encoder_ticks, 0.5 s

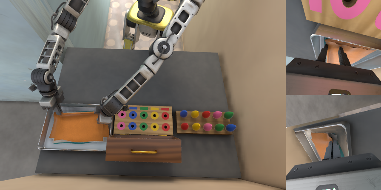R joints 62 19 -49 44 -129 63 -95, 681 -212 820, 43 14 -89, -84 -29 -45, 2. L joints 72 -7 -73 17 -90 61 -55, 623 -25 806, 14 -45 -88, 95 33 -2, 34. Torso joints 387. Base. Camera 730 227 1561, -35 -11 -93, -35 94 2
2755,2259,1494,2544,585,2769,972,2,2868,1964,1217,2239,1027,2747,1420,34,387,0,0,2048

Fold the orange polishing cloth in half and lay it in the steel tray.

2755,2259,1494,2542,585,2770,972,4,2858,1985,1214,2285,1025,2747,1445,16,387,0,0,2048
